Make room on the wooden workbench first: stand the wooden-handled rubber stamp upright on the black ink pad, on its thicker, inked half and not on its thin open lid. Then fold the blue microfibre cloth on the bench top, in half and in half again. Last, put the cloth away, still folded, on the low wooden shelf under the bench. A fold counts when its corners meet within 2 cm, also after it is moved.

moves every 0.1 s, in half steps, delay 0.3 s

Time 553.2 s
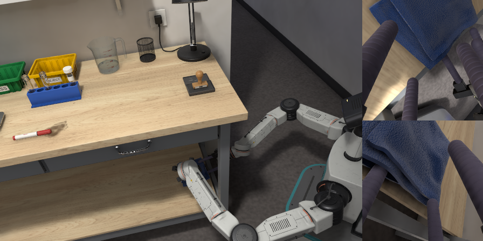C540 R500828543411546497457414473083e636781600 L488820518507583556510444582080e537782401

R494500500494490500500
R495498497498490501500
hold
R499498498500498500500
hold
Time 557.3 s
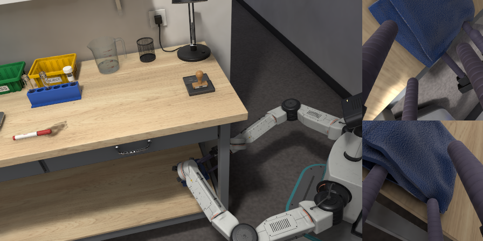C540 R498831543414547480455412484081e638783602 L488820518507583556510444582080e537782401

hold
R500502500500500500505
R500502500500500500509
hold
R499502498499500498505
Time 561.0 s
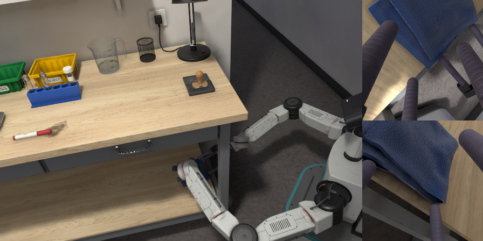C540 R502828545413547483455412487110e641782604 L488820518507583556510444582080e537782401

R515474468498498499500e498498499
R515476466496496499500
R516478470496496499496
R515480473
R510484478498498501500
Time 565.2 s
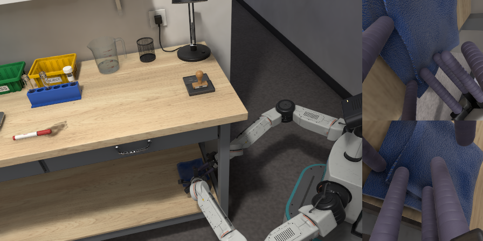C540 R495833533421561492439421494033e626777592 L489831525490556582494417555091e544794388

R502506508500500500493
R503506510
R503506510499502498486
R503508510
R503508510
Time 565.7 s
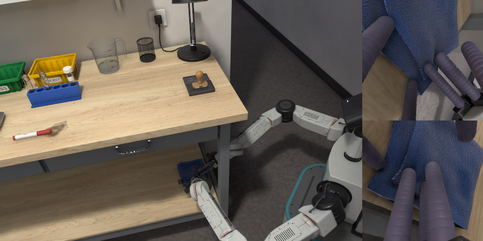C540 R496834534421561492439421494014e626777592 L489831525490556582494417555091e544795388

R502508508502500499500
R502506506
hold
hold
hold
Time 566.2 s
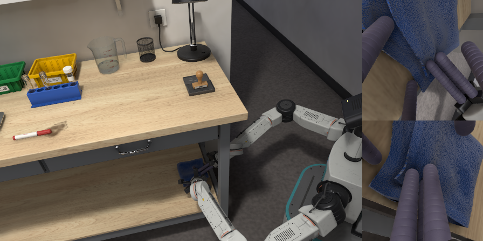C540 R496834535421561492439421494009e627777593 L489831525490556582494417555091e544795388

hold
R501502504
R501498504e502506501
R503494503
R503490503 L500502500499500498503
R501488504 L500502500499500498503
R501488502
L502504499
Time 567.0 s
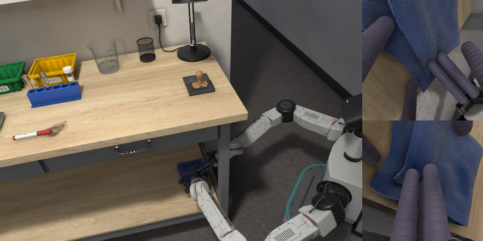C540 R496834535421561492439421494009e627778593 L489831525490556582494417555091e544795388

hold
hold
hold
hold
hold
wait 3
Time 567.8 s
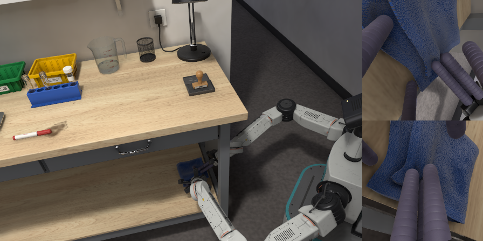C540 R496832535421561493439421494008e627776593 L489831526490556583494417555094e544795388

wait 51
R502494499
R502490499
R501488502
R501488502
R500488500
R502490499
R502494499
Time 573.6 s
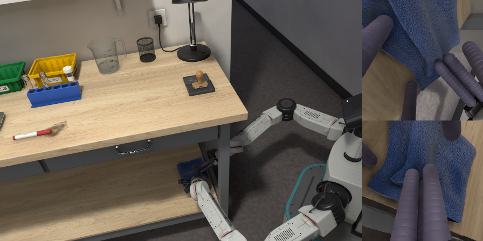C540 R496830536421561493439421494008e627775593 L489831526490556582494417555094e544795388

hold
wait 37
L501504498499504498500
L501504498499506496500
L503504495499512496500
L504502493499518496500
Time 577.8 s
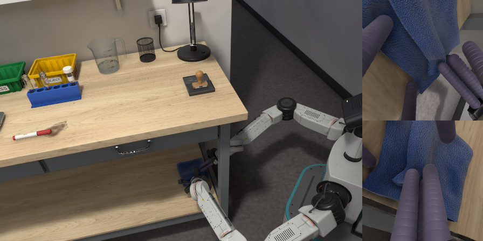C540 R496829535421561493439421494008e627774593 L489831526490556582494417555094e544795388

L504502493500520494500
L504502493500518494500
L505502494499514496500
L503504497499510498500
R502498499
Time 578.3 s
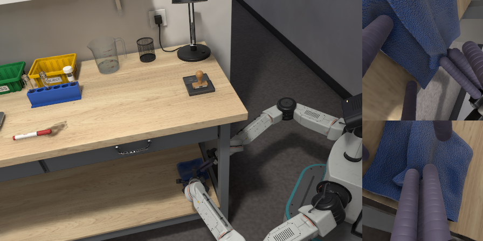C540 R496829535421561493439421494008e627774593 L490831524502556583499417556094e544796390

R504498499
R508498498 L502504499
R510500497
R508500498
R508500498
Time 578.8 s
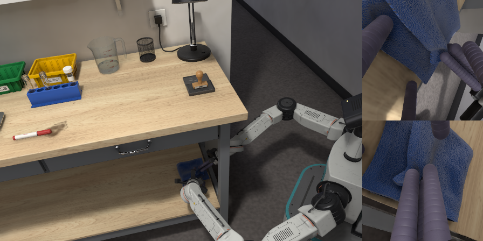C540 R497829535421561493439421494008e628774593 L490831523508555583502417555094e543797391

R510498497
R510498497
R508498498
R506500498
hold
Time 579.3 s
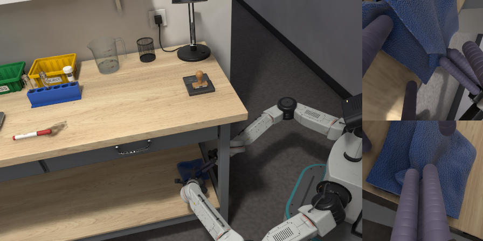C540 R499829534421561493439421494008e629774594 L490831523508555583502417555094e543797391

hold
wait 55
R500500500
R500502500
R500504500
R500504500
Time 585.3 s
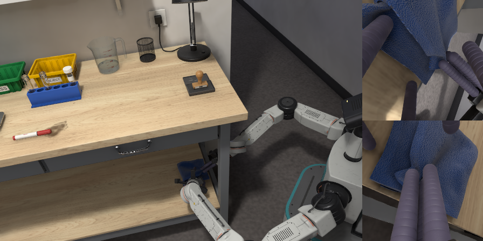C540 R500829534421561493439421494008e629774595 L490831523508555583503417555094e543797391

R500506500
R500506500
R500506500
R501506502
R501506502
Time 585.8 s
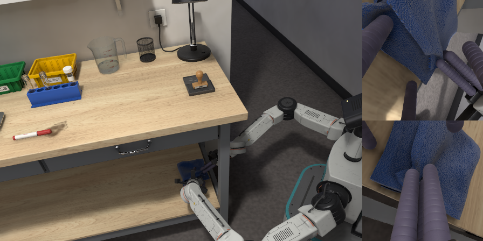C540 R500831534421561493439421494008e629775594 L490831523508555583503417555094e543797391

R501504502
R500502500
hold
hold
hold
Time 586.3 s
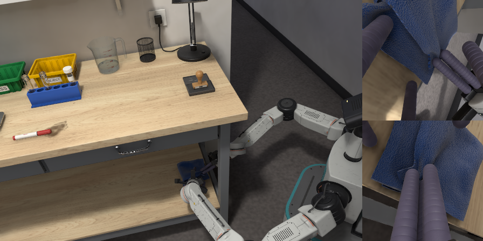C540 R499833534421561493439421494008e629776594 L490831523508555583503417555094e543797391

R500500500
R500504500
R502506499
R502508501
R501508502
R500508500
hold
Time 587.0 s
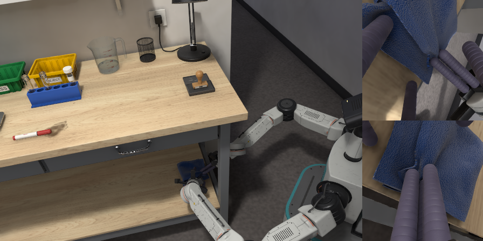C540 R499834534421561493439421494008e628776594 L490831523508555583503417555094e543797391

R500506500500500500510
R499504498499500498506
R501502496499500498512
R500502494
R500500492500500500513
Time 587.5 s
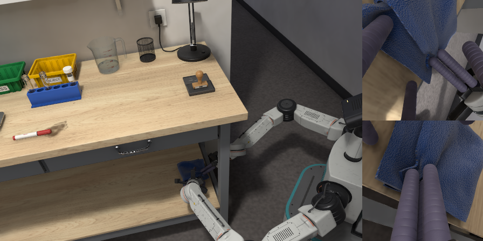C540 R499834534421561492439421494009e629777594 L490831523508555583503417555094e543797391

R500502492
R500502494499500498507
R500500492
R500502494
R500502494
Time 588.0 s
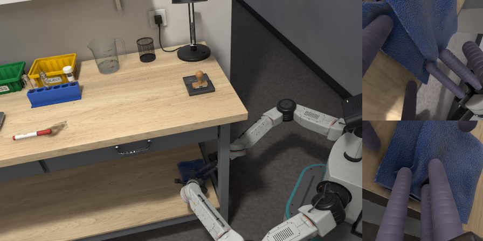C540 R499833532421561493439421494030e628777594 L490831523508555583503417555094e543797391

R501502496500500500500
hold
hold
hold
R501498498
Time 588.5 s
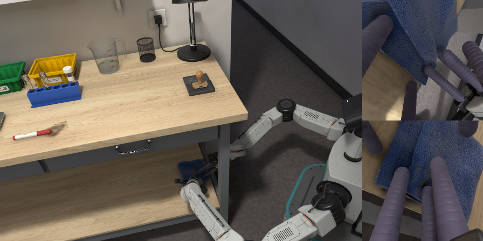C540 R499833532421561493439421494032e627776593 L490831523508555583503417555094e543797391

R501494498
R501488498
R501484498
R499482498e502500501
R502482499500500500513
R509480501499496504500
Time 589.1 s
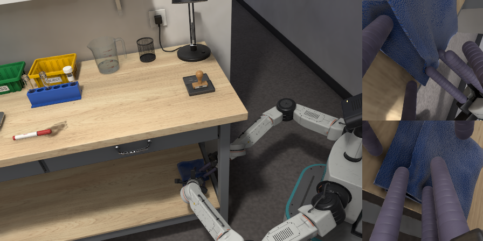C540 R499832531421561493439421494033e627775593 L490831523508555583503417555094e543797391

R516474504499494509535
R525472505497490511500
R530470503498486513522
R533472505498486515500
R532472503498488515516
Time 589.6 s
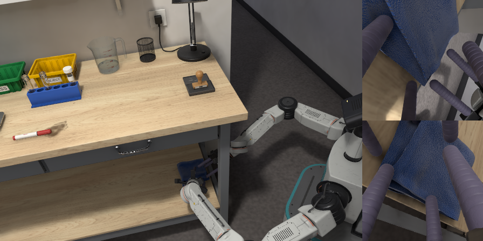C540 R501826532419558490442419493068e630774595 L490831523508555583503417555094e543797391

R526478503497490511500
R517484501498492507500
R509490501499496504500
hold
hold
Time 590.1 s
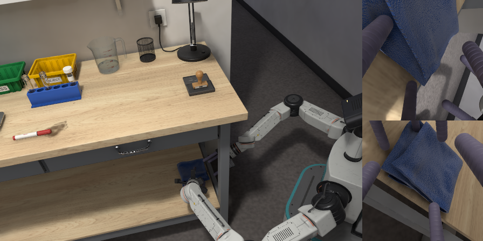C540 R509820533415548480453412489100e641777604 L490831523508555583502417555094e543797391

hold
R501502502499500502496
R504506505497500509483
R507512508495500516500
R510516512494500523482
R513518515494500527500
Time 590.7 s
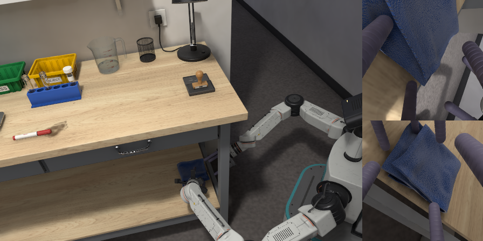C540 R510819533414546478455411488100e642778605 L490831523508555583502417555094e543797391

R513518515492500530486e548604498
R510518512492500530500e545602489
R506518505494502527500e537602478
R504520505496502526489e534604467
R502518501495502525500e531602457
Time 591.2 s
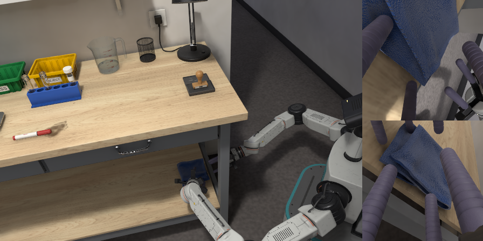C540 R512824536406526476474404494053e652799607 L490831523508555583503417555094e543796391

R500518500494504523500e530600449
R499518498494504523491e529600439
R500518500494504521500e529598431
R500516500495504518500e527592425
R499510498497502518500e526590413
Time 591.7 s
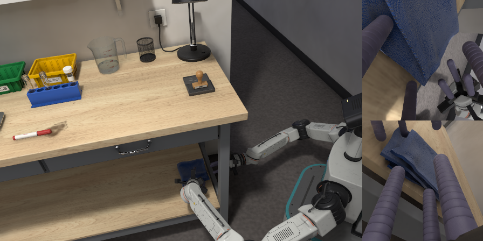C540 R513829537403503477497400499042e661825598 L490831523508555583503417555094e543796391

R501512502498502515500e524578413
R501510504e513542448
R501502502499502502500e503508489
Re495490510
Re493484519
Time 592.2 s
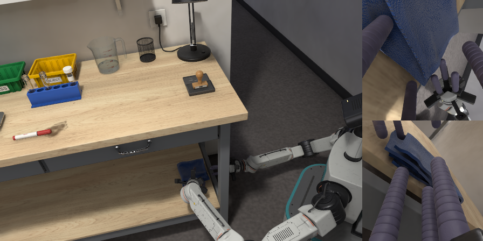C540 R513834537403487479513401502033e668847579 L490831523508555583503417555094e543796391

R500496500e492482523
Re491478526
Re489474526
Re490472528
Re488470529
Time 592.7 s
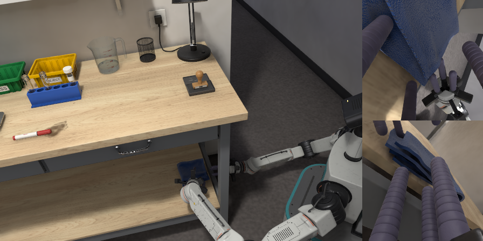C540 R513834537403486480514401503033e667845581 L490831523508555583503417555094e543796391

Re486468529
R500500500500500500497e488472522
R500502500499500504500e494490506
R502504499498500507500e498504494
hold
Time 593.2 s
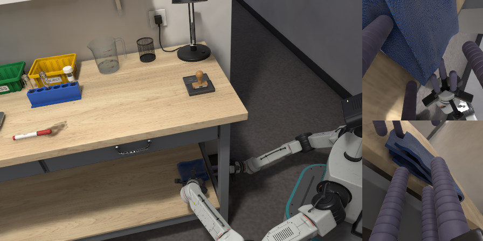C540 R513834537403486480514401503033e664838589 L490831523508555583503417555094e543796391

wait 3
R500498500
hold
hold
R501494504500500500514
R501490510502500499533
R500488513501500498500
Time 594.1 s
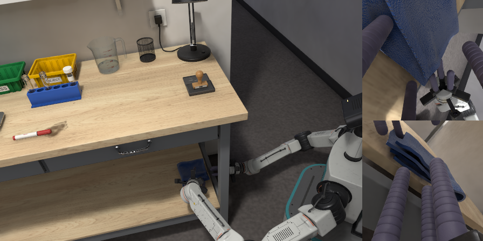C540 R513835537403483480517402504030e663837589 L490831523508555583503417555094e543796391

R500486513499500498540
R500486515499500498530
R498488515501500498525
R500488513501500498500
R501488510
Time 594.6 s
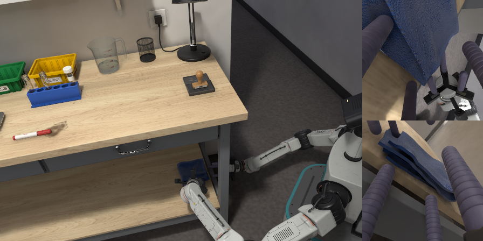C540 R513833539403484480516401503071e663835591 L490831523508555583503417555094e543796391

R500492508
hold
hold
hold
R498498513500502500495
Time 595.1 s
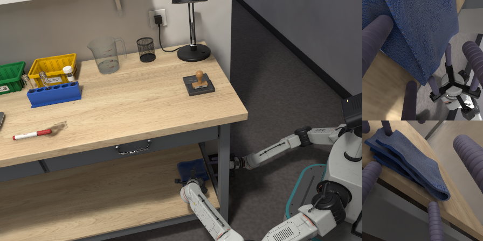C540 R512830542403486480514401503096e664831594 L490831523508555583503417555094e543796391

R496500526501504502488
R492500542499504502500e506512494
R490502549499506502493
R489498553499506504500
R490500555499506504492
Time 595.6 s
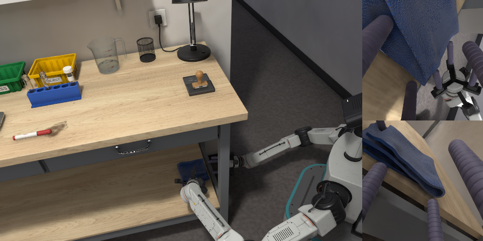C540 R511831546403485482515401502084e664832594 L490831523508555583503417555094e543796391

R492500555499506504500
R491500553499506504493
R489500553499506504500e495490506
R489500553499506504492
R489498553499506504500
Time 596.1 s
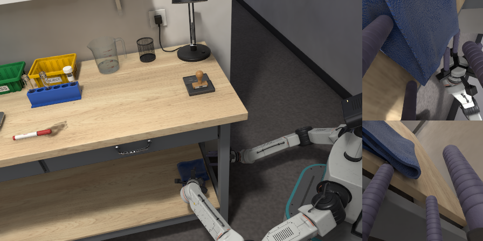C540 R509831561403481487518402502064e665832595 L490831523508555583503417555094e543796391

R491498553501506502496
R493500546501506502500
R493500533
R497500518499502502500
hold
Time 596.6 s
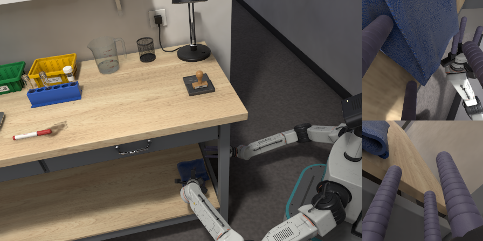C540 R506832576403478493522402501050e663827597 L490831523508555583503417555094e543796391

R502500499500502500500
hold
hold
R500494500496498499500
R499492498491496497503
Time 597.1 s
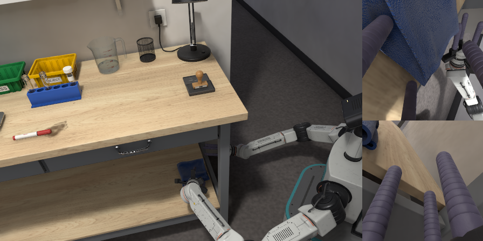C540 R505832579403477495523403501050e662826598 L490831523508555583503417555094e543796391

R499488498483496491500e504500501
R499486496478494488505e509502501
R499484496471492486500e506496506
R499482496468492485503e505490509
R499480496468490485500e501486510
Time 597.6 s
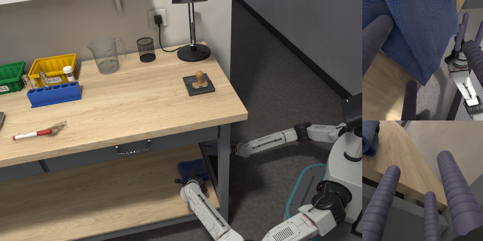C540 R505830579402481494518402512055e662826598 L490831523508555583503417555094e543796391

R499480496468490485500
R499482496468492485500
R496484495466492485504
R493490496466496485500
R493498498466498485500
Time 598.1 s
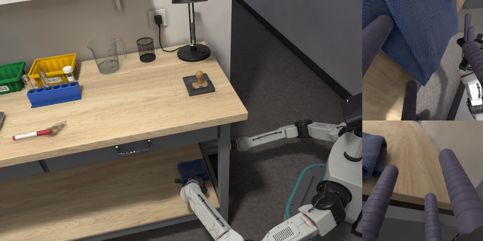C540 R504826578401493490502409541058e664822601 L490831523508555583503417555094e543796391

R491500499466500485500
R491502497466500485503
R491498497467500487500
R491502497466500485500
R491500497466500485500
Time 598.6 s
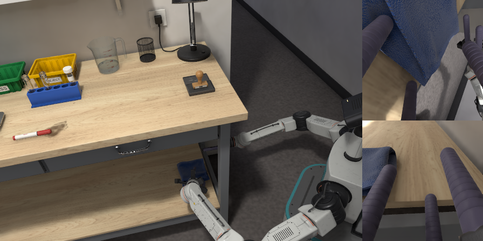C540 R502825577401503488489428568065e660810606 L490831523508555583503417555094e543796391

R491500497467500487503
R491502497465500488500
R491500497466498485500
R491498499469498487500
R493500498471500488500
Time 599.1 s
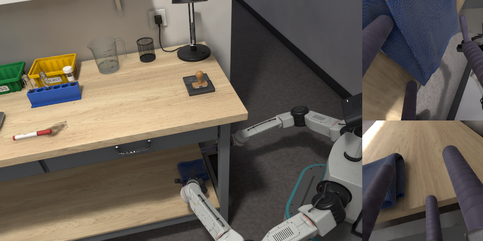C540 R499826576402511485482456588068e656802608 L490831523508555583503417555094e543796391

R496502495479500492500
R497496497488500495500
hold
hold
hold
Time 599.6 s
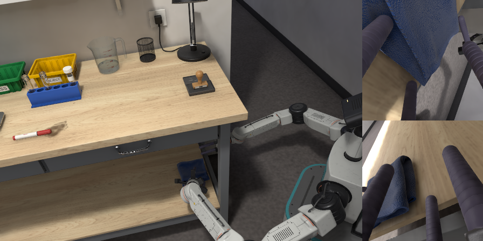C540 R497826575403517481478482596068e653796608 L490831523508555583503417555094e543796391

hold
R502498499504500501500
R504500499509498501500
R508500498518496505500
R511498495525496507497
R515498493530496508500
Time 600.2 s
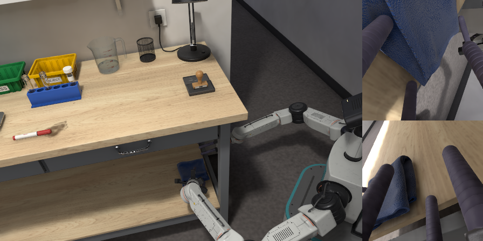C540 R497826575403517481478482596068e653795608 L490831523508555583503417555094e543796391

R515500493534494508500
R513500496534494508500
R515500493534494508495
R515498493534494508500
R514500492534494508500
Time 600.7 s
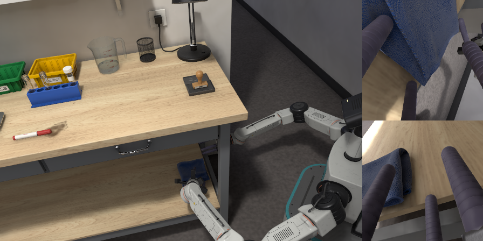C540 R500826574403516481476457587065e655795609 L490831523508555583503417555094e543796391

R515500493534494508500
R515500495534494508496
R515498493534494508500
R512500492534496508497
R508500491533494507500
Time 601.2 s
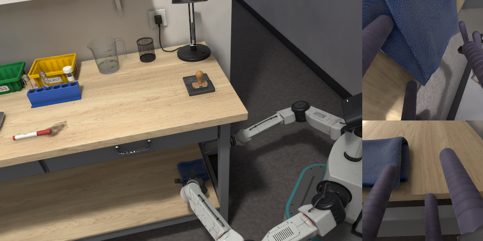C540 R504827572403515481476430567060e657794611 L490831523508555583503417555094e543796391

R505502490533494507500
R501502491535494506500
R500506492535494504495
R498500492535494506500
R499504490535494506500
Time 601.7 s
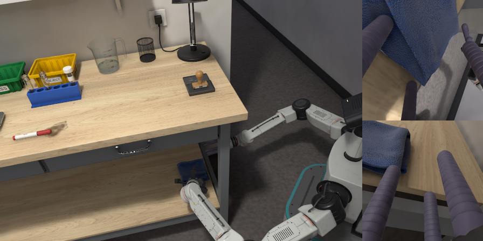C540 R506827570403514480479410539053e658791612 L490831523508555583503417555094e543796391

R499502490535494504500e480472496
R500502492533494505496e484472496
R500502492531494505500e486476496
R498504492526494504500
R494502494517496501500
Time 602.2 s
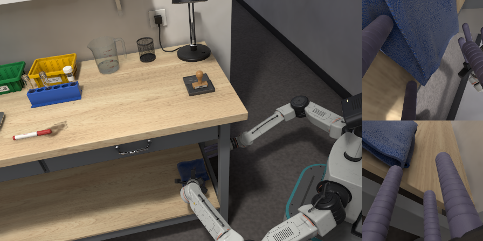C540 R506829567403516480483402506048e655785611 L490831523508555583503417555094e543796391

R491506497508500500500
R486502496502500501500
R489504497
R494502500
hold
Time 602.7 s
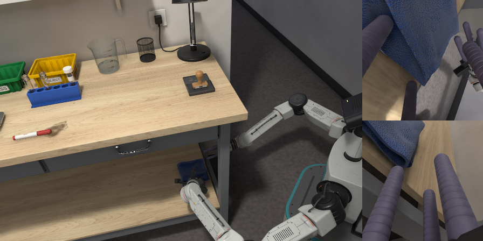C540 R505830566404517479486402485044e651780610 L490831523508555583503417555094e543796391

hold
R502498499
hold
R498498501
R494496502
R490496501
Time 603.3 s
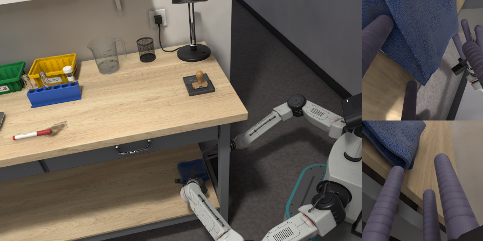C540 R503831565404517479486402485044e649782609 L490831523508555583503417555094e543796391

R488498502
R490498501
R492498500
R493496498
R493498498
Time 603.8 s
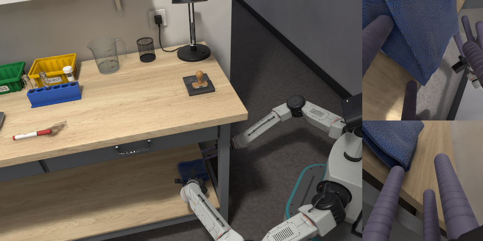C540 R500830566404517479486402485044e648782608 L490831523508555583503417555094e543796391

R494496500
R493498498
R491498497
R493498498
R496496499
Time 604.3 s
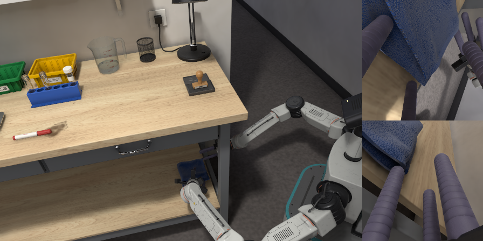C540 R498830566404517479486402485044e646783607 L490831523508555583503417555094e543796391

R496496499
hold
hold
hold
R502498501
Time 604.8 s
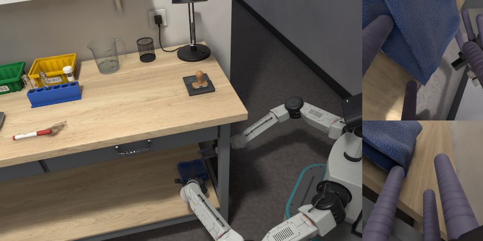C540 R496830565404517479486402485044e645783606 L490831523508555583503417555094e543796391

R507498502
R511498501
R511498501
R513498500
R515500500
R515500500
R515500500
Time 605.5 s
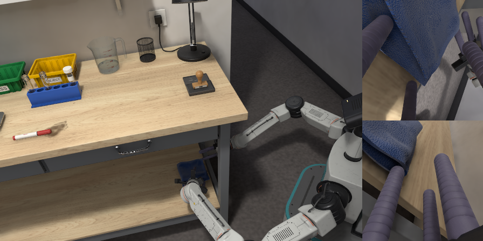C540 R498830565404517479486402485044e646782607 L490831523508555583503417555094e543796391

R515500500
R513500500
R508498500
R504498499
hold
